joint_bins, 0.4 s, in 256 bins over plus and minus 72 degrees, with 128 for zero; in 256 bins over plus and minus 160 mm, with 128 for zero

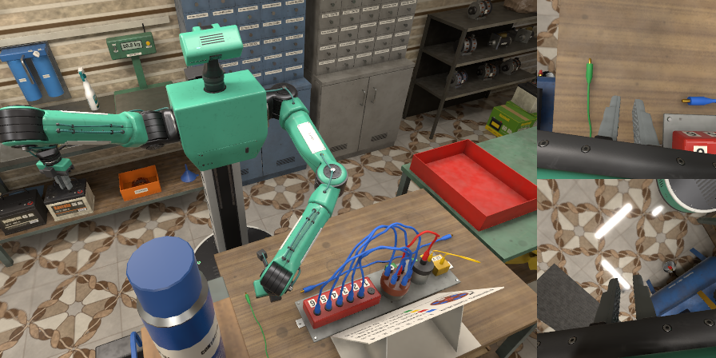R joints 136 45 78 126 76 55 40, -38 -619 239, 1 0 -100, 50 87 0, 17. L joints 77 4 -95 57 100 -94 46, 605 -19 100, -41 4 -91, 12 99 -1, 17. Torso joints 703. Base. Camera 1214 -220 1128, -72 25 -65, 35 93 -3

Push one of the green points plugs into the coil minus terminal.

128 128 128 128 128 128 128 40 120 110 130 99 131 127 129 38 128 128 128 128
